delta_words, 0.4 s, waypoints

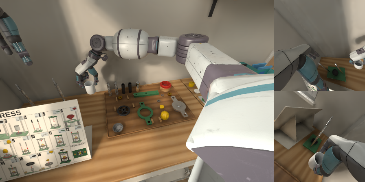R -289 462 583, 0 100 0, -93 0 -37, 32, tips 22 22 153, 22 92 154, 9 56 79. L -399 183 395, 0 100 0, 78 0 -62, 119, tips 22 14 152, 30 -130 154, 6 -130 154. Base. Head -52 42. Camera 638, 0 66 75, 100 0 0

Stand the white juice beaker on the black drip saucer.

R left 128 up 30 near 26 ccw 4 close 16t501515498i502486498m500499501 L right 0 tipaway 0 B500500500
